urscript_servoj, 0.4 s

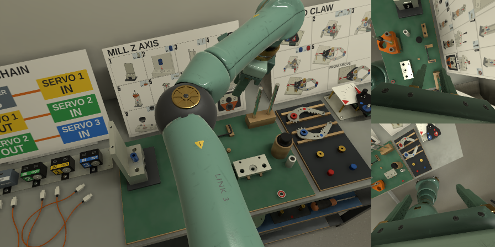R joints 140 41 -103 101 -99 124 -164, 423 -198 426, 0 0 -100, 0 -100 0, 110. L joints 103 20 -95 66 125 -123 -15, 602 194 235, 5 28 -96, 98 -22 -1, 33. Torso joints 326. Base. Camera 137 304 737, 58 5 -82, -2 -100 -7
servoj([2.4415, 0.7235, -1.7966, 1.7669, -1.7337, 2.1635, -2.8663]) # right
rq_move(0) # right
servoj([1.7994, 0.3500, -1.6495, 1.1516, 2.1817, -2.1525, -0.2673]) # left
rq_move(178) # left
set_torso([0.326])
set_base([0.000, 0.000, 0.0000])

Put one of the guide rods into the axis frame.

servoj([2.4411, 0.7222, -1.7955, 1.7667, -1.7328, 2.1633, -2.8646]) # right
servoj([1.7396, 0.1177, -1.5638, 0.8349, 2.0986, -2.0851, -0.4751]) # left
